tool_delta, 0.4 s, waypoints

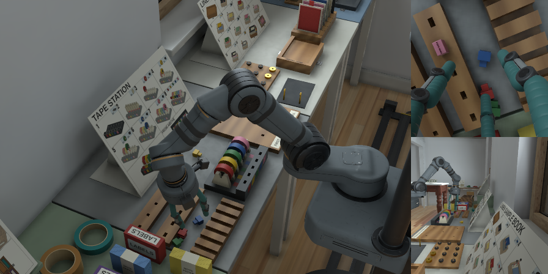R -52 1172 985, 16 96 22, 98 -14 -12, 70. Base. Camera 1232, -1 67 74, 100 1 0

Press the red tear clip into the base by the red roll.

R499498508500500500500
